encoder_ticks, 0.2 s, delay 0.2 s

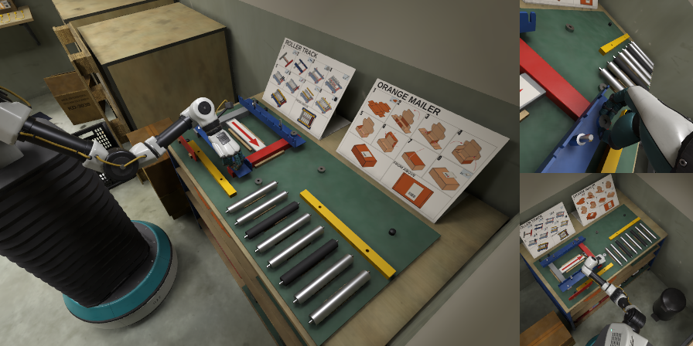R joints 29 27 72 -13 -99 85, 465 -541 59, 0 0 -100, -16 -99 0, 18, tips 13 31 124, 24 64 125, 6 64 125, -10 40 64, -21 39 58. Torso joints 332. Base. Camera -34 -1068 757, 53 43 -73, 58 -81 -6
2379,2355,2873,1897,920,3014,18,13,31,124,24,64,125,6,64,125,-10,40,64,-21,39,58,332,0,0,2048

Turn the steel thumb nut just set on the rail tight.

2469,2330,2740,1859,852,3165,1,21,68,106,21,45,118,5,47,116,-10,40,60,-20,39,54,332,0,0,2048
